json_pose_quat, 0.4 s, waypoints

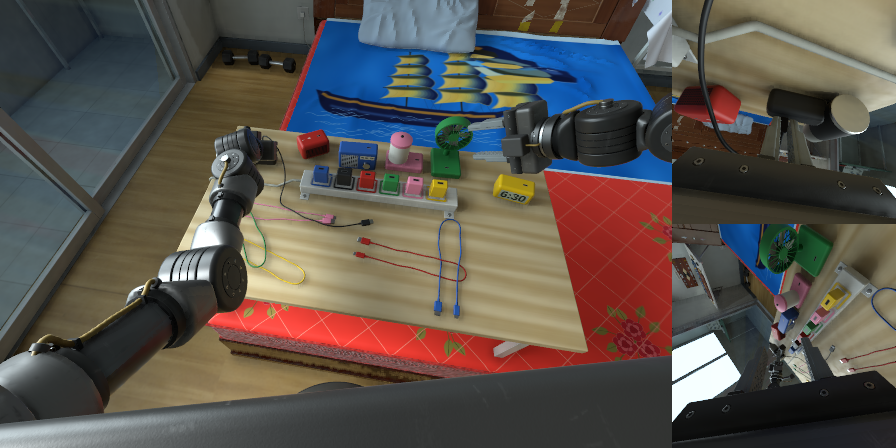R 573 -328 1008, 65 44 -62, -57 -27 -78, 47. L 789 131 817, 71 -10 -70, 15 99 0, 11. Base. Head -5 57. Camera 119 -7 1448, 55 -5 -84, -9 -100 0
{"right": {"position": [0.573, -0.328, 1.008], "rotation": [0.393, -0.774, 0.461, -0.187], "gripper": 0.047}, "left": {"position": [0.789, 0.131, 0.817], "rotation": [0.388, 0.069, 0.919, -0.027], "gripper": 0.011}, "base": [0.000, 0.000, 0.000], "head": [-0.092, 0.991]}

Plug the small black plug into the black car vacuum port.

{"right": {"position": [0.573, -0.327, 1.007], "rotation": [0.397, -0.772, 0.460, -0.187]}, "left": {"position": [0.788, 0.131, 0.812], "rotation": [0.381, 0.070, 0.921, -0.026], "gripper": 0.021}, "base": [0.000, 0.000, 0.001]}
